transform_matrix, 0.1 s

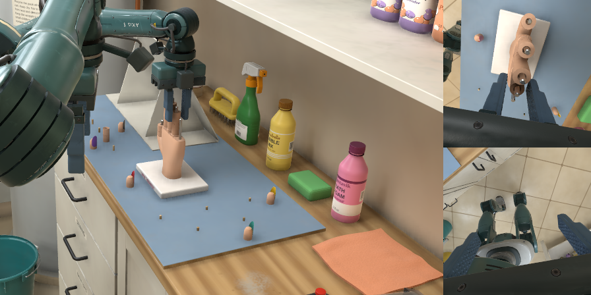R 252 -139 349, 0 0 -100, 0 -100 0, 110. L 426 376 184, 0 0 -100, 94 35 0, 28. Base. Camera 318 -960 735, 14 89 -42, 99 -12 7
right matrix: 1.000 0.000 0.000 0.252 0.000 -1.000 0.001 -0.139 0.000 -0.001 -1.000 0.349; gripper: 0.110
left matrix: -0.345 0.938 0.001 0.426 0.938 0.345 0.002 0.376 0.002 0.002 -1.000 0.184; gripper: 0.028
base: 0.000 0.000 0.000

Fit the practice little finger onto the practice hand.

left matrix: -0.345 0.939 0.001 0.427 0.939 0.345 0.002 0.377 0.002 0.001 -1.000 0.197; gripper: 0.039
